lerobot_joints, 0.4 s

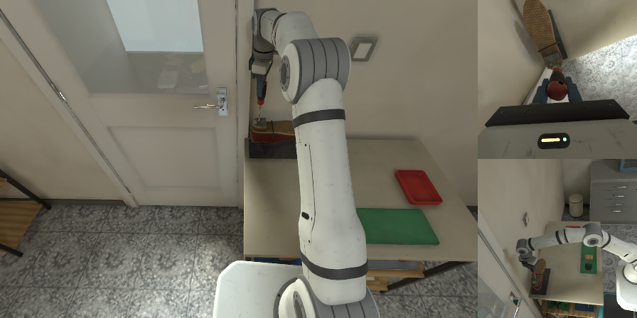R joints -12 44 60 -1 75 116, 726 133 349, 3 -2 -100, -97 24 -3, 33. Torso joints 594. Base. Head 5 50. Camera -1 156 820, 64 5 -77, 8 -100 0
{"j1.pos": -11.7, "j2.pos": 44.2, "j3.pos": 59.8, "j4.pos": -1.3, "j5.pos": 74.7, "j6.pos": 116.2, "grip.pos": 30, "t1.pos": 593.9, "forward.pos": 0.0, "left.pos": 0.0, "turn_left.pos": 0.0, "pan.pos": 4.6, "tilt.pos": 50.4}

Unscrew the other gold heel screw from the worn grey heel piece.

{"j1.pos": -11.7, "j2.pos": 43.1, "j3.pos": 62.6, "j4.pos": -1.1, "j5.pos": 71.9, "j6.pos": 60.4, "grip.pos": 21, "t1.pos": 593.6, "forward.pos": -0.2, "left.pos": 0.0, "turn_left.pos": 0.0, "pan.pos": 4.7, "tilt.pos": 50.3}
